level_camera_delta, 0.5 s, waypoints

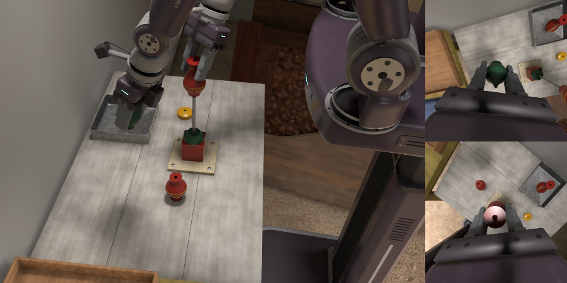R -24 590 848, -30 92 -26, -67 -1 75, 40. L -154 601 684, -31 95 8, 49 9 87, 40. Base. Camera 889, 2 70 72, 100 -4 0

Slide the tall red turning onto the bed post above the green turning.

R500512500500500500460 L500500500500500500490 B500500500
